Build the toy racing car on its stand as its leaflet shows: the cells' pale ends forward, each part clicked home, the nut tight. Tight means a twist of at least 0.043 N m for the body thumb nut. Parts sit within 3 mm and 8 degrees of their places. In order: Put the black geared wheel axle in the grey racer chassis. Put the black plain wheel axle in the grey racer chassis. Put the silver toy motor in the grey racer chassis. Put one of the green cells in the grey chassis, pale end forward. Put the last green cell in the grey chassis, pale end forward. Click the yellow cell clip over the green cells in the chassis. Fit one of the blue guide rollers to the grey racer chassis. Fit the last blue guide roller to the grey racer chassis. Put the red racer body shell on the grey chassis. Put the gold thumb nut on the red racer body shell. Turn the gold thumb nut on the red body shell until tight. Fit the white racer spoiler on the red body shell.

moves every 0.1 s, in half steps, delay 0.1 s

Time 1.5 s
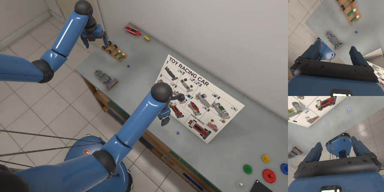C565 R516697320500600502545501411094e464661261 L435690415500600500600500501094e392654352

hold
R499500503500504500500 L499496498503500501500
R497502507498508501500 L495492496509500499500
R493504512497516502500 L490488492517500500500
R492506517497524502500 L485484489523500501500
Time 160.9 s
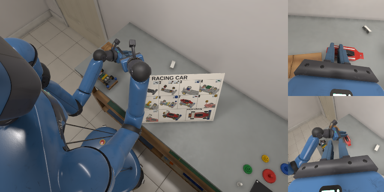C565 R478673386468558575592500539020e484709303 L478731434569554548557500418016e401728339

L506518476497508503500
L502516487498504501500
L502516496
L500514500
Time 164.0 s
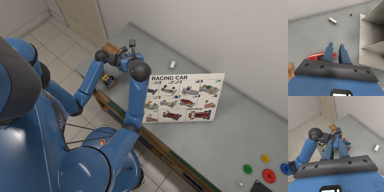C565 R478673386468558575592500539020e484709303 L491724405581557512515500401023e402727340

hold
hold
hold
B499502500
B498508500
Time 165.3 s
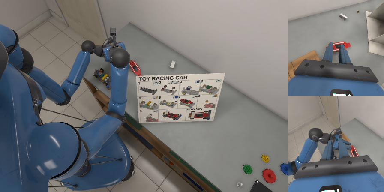C565 R456673403468557575592500539020e463709319 L469723422581557512514500401023e382727357

B488548499
B489545500
B490540500
B492533500
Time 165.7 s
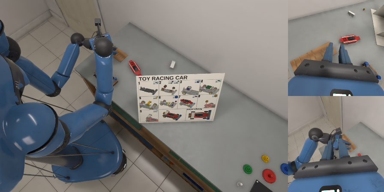C565 R439673417468558575592500539020e446709332 L452724435581557512514500401023e365727370

B494526500
B495518500
B497510500
hold
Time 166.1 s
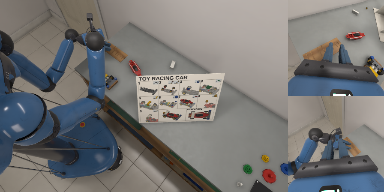C565 R431674423468558575592500539020e437709340 L444724442581557511514500401023e355727378

L503498497
hold
hold
hold
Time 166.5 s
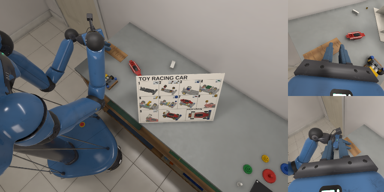C565 R431673423468557575592500539020e436709341 L444723442581557512514500401023e355727378

hold
hold
hold
hold
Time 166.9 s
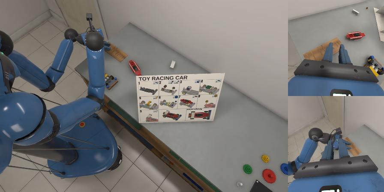C565 R431673423468558575592500539020e436709341 L444723442581557512514500401023e355727378

hold
hold
R504510489500502500500 L506500495500506500540
R510524478 L513502491500512500540
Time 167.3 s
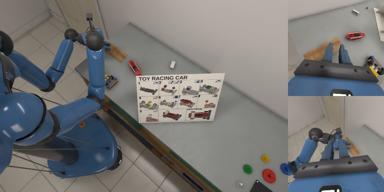C565 R431674423468557575592500539020e436709341 L444723442581557511514500401023e355727378

R518540466500506500500 L522504486500518500540
R523554453500508500500 L531504481500524500540
R528566441500508500500 L538504477500530500534
R530574434501510502500 L541506474500534500500
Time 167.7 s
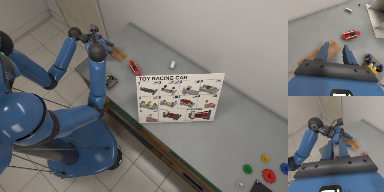C565 R435684414472557577594500535020e435715331 L450724438582557498498500400054e357727382

R530576431500512500500 L543508473500534500500
R530576431500510500500 L542506472500534500500
R530576431500510500500 L540506473500534500500
R529578430500512500500 L540506473500534500500
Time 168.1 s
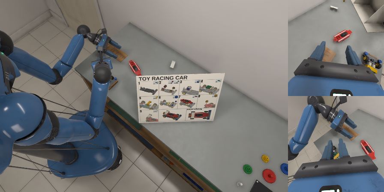C565 R441698401477557579596500528020e428725308 L458726433579557480475500403066e364725389

R529576430500512500500 L540506473499536498500
R528574432499512498500 L541508474499536498500
R524564442497512500500 L541508474500534500500
R517550453498510501500 L540508473500534500500
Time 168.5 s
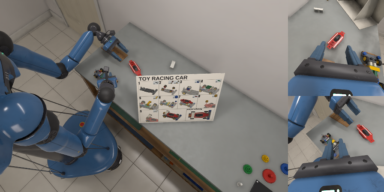C565 R448717384485557581598500518020e416728287 L468728426570557457448500415066e373722397

R510532469500506500500 L540506473500534500500
R505520482 L539508474500534500500
R503510492499502498500 L537508473502534499500
R502504496 L536510474502534499500
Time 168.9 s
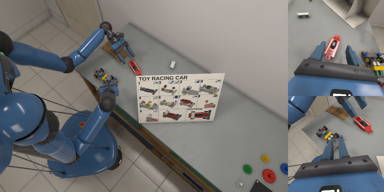C565 R450723378488557581599500514020e408727279 L476729421558557442429500429066e384716403

L530510476500530500500
L524508482499522498500
L514506488500514500500
L508504493500508500500
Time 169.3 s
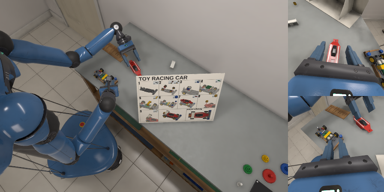C565 R450724377489557581599500514020e408727278 L483732416544556429415500448066e394709408

L505502496500504500500
hold
hold
hold
hold
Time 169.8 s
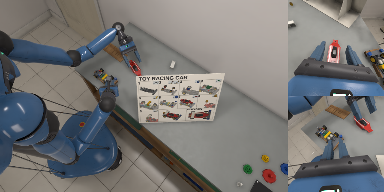C565 R450724377489557581599500514020e408727278 L484732415541556428413500450066e397707408

L505514493
L509530486
L506538489
L502536496
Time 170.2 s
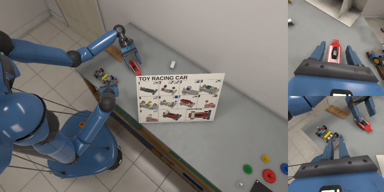C565 R450724377489557581599500514020e408727278 L485737413541556428413500450066e397707408

L499528498
L499520498
L500514500
L500508500
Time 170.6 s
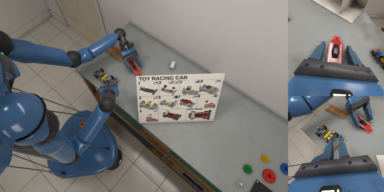C565 R450724377489557581599500514020e408727278 L485742413542556428413500450066e397708407

hold
L500500500
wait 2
L500498500500500500460
L500498500498500501460
L500500500500500500460
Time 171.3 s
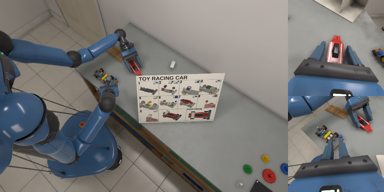C565 R450724377489557581599500514020e408727278 L485743413541556428413500450066e397708407

L500500500500500500500
hold
L499498498500500500460
L499500498500500500490
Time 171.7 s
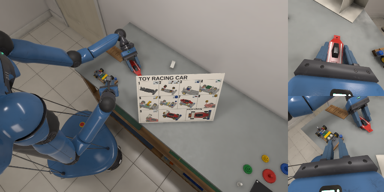C565 R450724377489557581599500514020e408727278 L485743413541556428413500450047e397707407

L500500500500500500490
L500500500500500500490
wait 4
L500488500
L497476500500498500500
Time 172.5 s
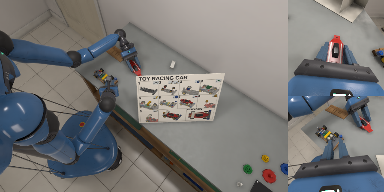C565 R450724377489557581599500514020e408727278 L485743413541556428413500450047e397708407

L482466500502492499500
L462462499503486500500
L435458499501482502500
L414460499500480500500
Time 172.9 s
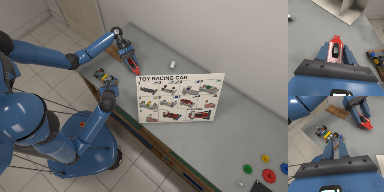C565 R450724377489557581599500514020e408727278 L481737413546557432417501445047e391712404

L402468498499480498500
L401476499497480500500
L398484499496480501500
L400488498498480501500
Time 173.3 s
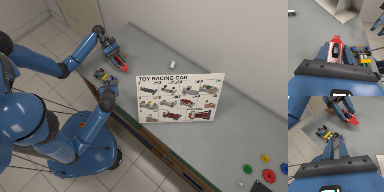C565 R450723377489557581599500514020e408727278 L461730413556557440427501432047e374722395

L415494497500484500500
L434502497499488498500
L456506499497490500500
L476506500
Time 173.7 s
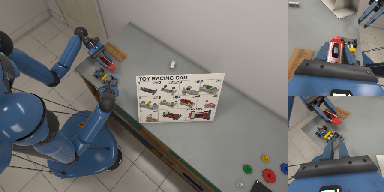C565 R450723377489557581599500514020e408727278 L442728412564556447436500423047e360726385

L487504501500498500500
hold
hold
L500500500
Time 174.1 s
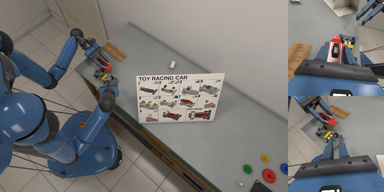C565 R450724377489557581599500514020e408727278 L439729412565556449438500421047e357727382

hold
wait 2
L496500477504500499500
L493502453507500499500
L491506436509500498500
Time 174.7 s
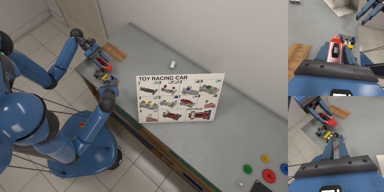C565 R450724378489557581599500514020e408727278 L438729411565557449438501421047e356727381

L490508431510500496500
L491512447509500498500
L495514470504500499500
R501500502 L498516489502500499500
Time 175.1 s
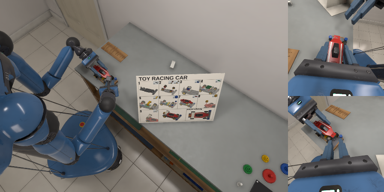C565 R450723377489557581599500514020e408727278 L436731397566559454438508422047e348728370

L500514497
L500512500
L500508500
L501504502
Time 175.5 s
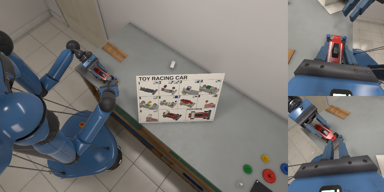C565 R450724378489557581599500514020e408727278 L436734396567559454439509422047e346727368

L503502503
L503502503494500505500
L501504502489500509500
L500504500490500506500
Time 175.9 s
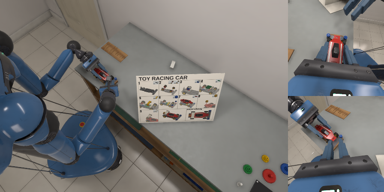C565 R450723377489557581599500514020e408727278 L437735396566559453438506421047e347727369

L500506500493500501500
hold
hold
hold
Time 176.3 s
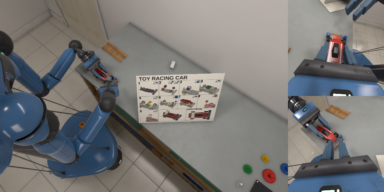C565 R450724378489557581599500514020e408727278 L437736396564558450438500421047e348727370

L499504498496500498500
L499508498496500495500
L500508500
L500508500
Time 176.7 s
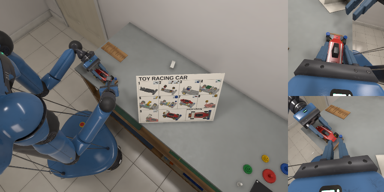C565 R450724377489557581599500514020e408727278 L437737396565556449438500421047e347727369

hold
L500506500
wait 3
L500500500
L500496500
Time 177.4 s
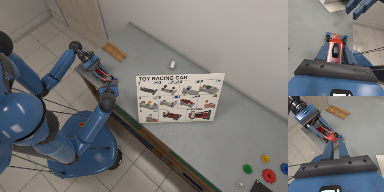C565 R450724377489557581599500514020e408727278 L437738396565556449438500421047e347727369

hold
L500496500
hold
hold
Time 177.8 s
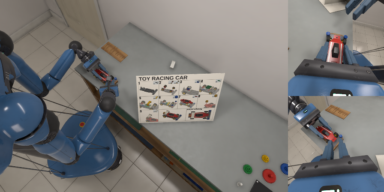C565 R450724378489557581599500514020e408727278 L437737396565556449438500421047e347727369

hold
L500500500500500500514
L500502500500500500510
hold
hold
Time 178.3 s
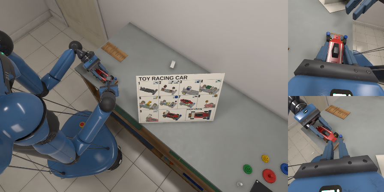C565 R450723378489557581599500514020e408727278 L437737396565556449438500421047e347727369

hold
hold
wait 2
L500486500
L500470503
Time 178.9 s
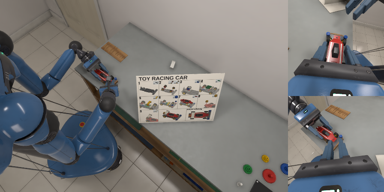C565 R450724377489557581599500514020e408727278 L437737396565556449438500421057e347727369

L500462518500496500500
L499462538500494500500
L497464564500492500500
L499468584500490500500
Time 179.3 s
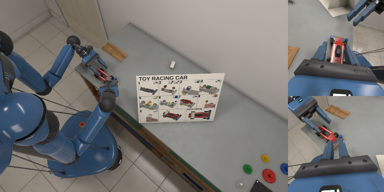C565 R450723377489557581599500514020e408727278 L437730400567556451440500420057e350728373

L498476595500490500500
L498486598503492500500
L498494598503494500500
L498498598503494500500
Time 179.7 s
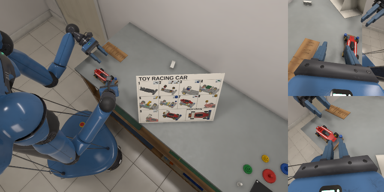C565 R450724377489557581599500514020e408727278 L436725423570556456446501416057e358727385

L498498598501494502500
L498498598500494500500
L498498598500494500500
L497498596501494502500
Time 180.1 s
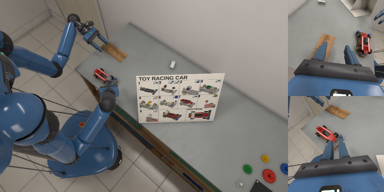C565 R450724377489557581599500514020e408727278 L436724442572556459449501414057e363723400

L497498596500494503500
L497498593500494503500
L496498581501494502500
L497498564
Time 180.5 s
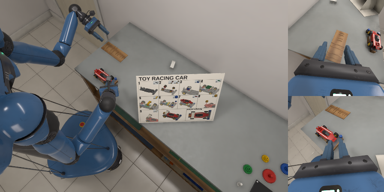C565 R450724377489557581599500514020e408727278 L435724463572557461453500412057e366716415

L499498541
L500498524500498500500
L501498513
hold
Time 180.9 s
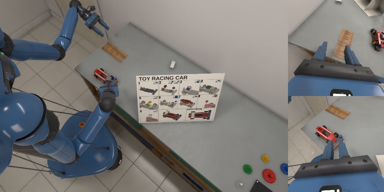C565 R450724378489557581599500514020e408727278 L435724474573557462454500411057e367711422

hold
hold
hold
B500499496
B499494483
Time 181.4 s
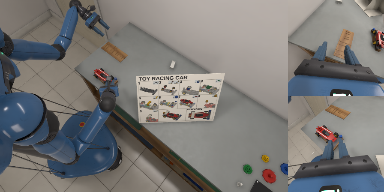C565 R450724377489557581599500514020e408727278 L435724474573557463455500411057e367711423

L500500500 B498487466
B497482451
B497479441
B496478438
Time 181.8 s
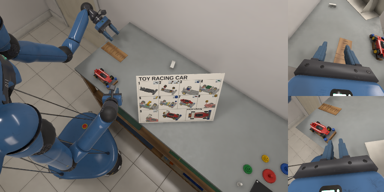C565 R460724362498558582600500502020e406727271 L455724460568557454444500417057e380711418

B497479441
B497482450
B498487464
B499494482
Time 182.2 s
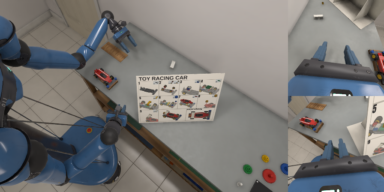C565 R470724338512557581599500486020e402727257 L482724436560557444431500427057e401711407

B500497489
B501493479
B503486462
B503481448
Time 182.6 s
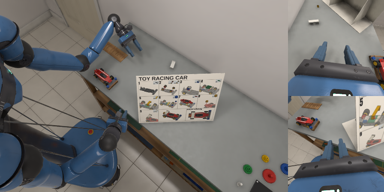C565 R472723331517558580598499479020e399727252 L490724428556557440427500432057e408711402

B503477440
B503477439
B503479444
B502484455
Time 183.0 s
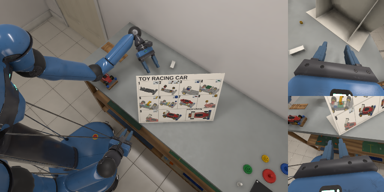C565 R480724303531557576593500462020e395727240 L515724394544557431416500446057e429711386

B501490470
hold
hold
hold
